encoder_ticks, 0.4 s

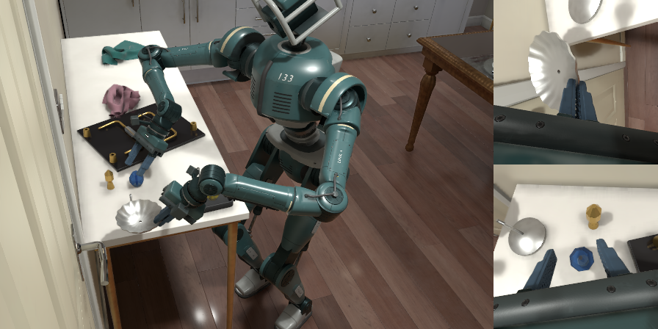R joints 72 53 -89 123 -147 74 80, 498 -197 78, 66 -3 -75, -5 -100 0, 62. L joints 62 35 -57 89 -110 62 -95, 601 100 126, 44 -50 -74, -49 56 -67, 4. Torso joints 376. Base. Camera 1119 964 1066, -55 -58 -60, -75 67 4
2862,2654,1040,3442,373,2894,2963,62,2752,2451,1397,3061,796,2755,965,4,376,0,0,2048

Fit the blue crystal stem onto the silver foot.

2855,2653,1038,3439,365,2893,2968,55,2751,2452,1398,3062,796,2753,965,0,376,0,0,2048
